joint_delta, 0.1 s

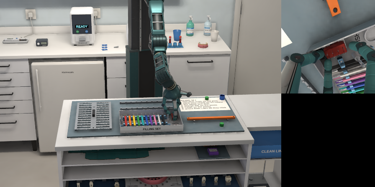R joints 13 47 30 31 -102 52, 564 -60 37, 2 -1 -100, 41 -91 2, 47, tips 0 -19 152, 53 31 153, -12 7 152. Torso joints 796. Base. Camera 2624 -856 1139, -87 26 -41, 29 96 0

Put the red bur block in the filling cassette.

R500484550504470519498t500502500i500500500m500500500 B500500500
